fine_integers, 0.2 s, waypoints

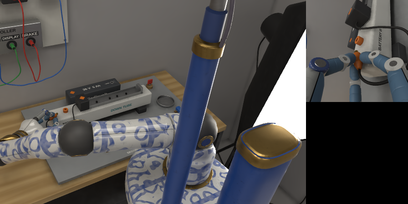R 494 301 941, 58 -80 -16, -9 12 -99, 9, tips 0 -11 146, 12 7 146, -14 4 145. Base. Camera -475 548 1797, 65 -46 -61, -50 -86 11
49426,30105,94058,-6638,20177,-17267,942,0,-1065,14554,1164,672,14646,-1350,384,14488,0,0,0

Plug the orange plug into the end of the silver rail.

49492,30071,94602,-6867,20386,-17020,0,0,539,13651,-1258,-639,12940,842,-639,13087,-37,28,3
